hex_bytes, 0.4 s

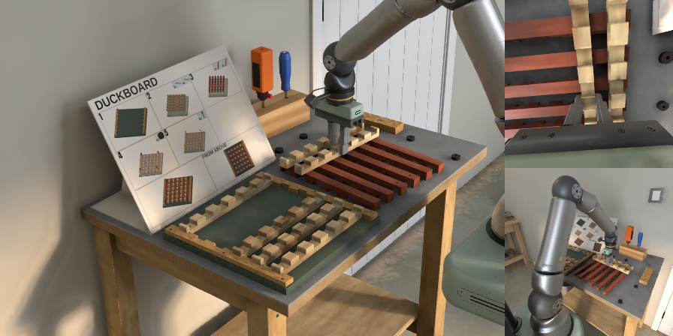R 174 858 1741, 0 100 0, -69 0 72, 21. Base. Camera 897, -2 46 89, 100 4 0

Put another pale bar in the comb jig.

9437A663B8038007E5FF0800800800
